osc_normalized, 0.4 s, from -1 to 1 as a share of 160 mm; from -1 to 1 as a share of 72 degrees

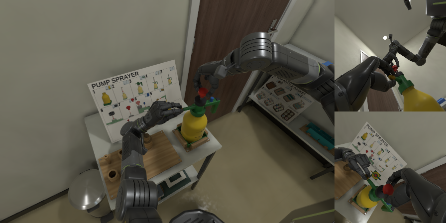R 481 -159 305, 0 0 -100, 98 19 0, 29, tips 16 24 124, 24 68 125, 6 68 125, -10 43 56, -22 42 51. L 496 -70 221, -15 -99 -1, 15 -2 -99, 12, tips 15 -33 125, 24 -59 126, 7 -61 126, -10 -43 56, -22 -42 51. Base. Camera 165 182 703, 55 -33 -76, -48 -88 3

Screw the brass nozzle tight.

[0.000, 0.000, 0.000, 0.000, 0.000, 0.000, 0.71, 0.000, 0.000, 0.000, 0.000, 0.000, 0.000, 0.000, 0.000, 0.000, 0.000, 0.000, 0.000, 0.000, 0.000, 0.000, 0.000, -0.002, 0.003, 0.058, 0.391, 0.014, 0.49, 0.001, 0.040, -0.005, -0.006, -0.056, -0.005, 0.000, -0.038, 0.001, 0.002, 0.009, 0.022, -0.003, 0.006, 0.025, 0.000, 0.000, 0.000]
